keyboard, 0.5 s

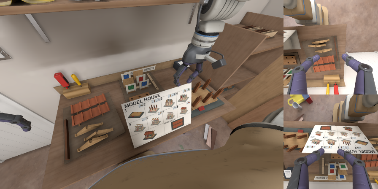R 174 264 288, 0 100 -1, -93 0 -36, 34, tips 0 -25 146, 0 26 147. L -381 278 89, 0 100 0, -93 0 -37, 60, tips 0 38 146, 0 -38 147. Base. Head -21 50. Camera 645, 0 77 64, 100 0 0

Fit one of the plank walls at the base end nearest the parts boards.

R> f12 L> f12
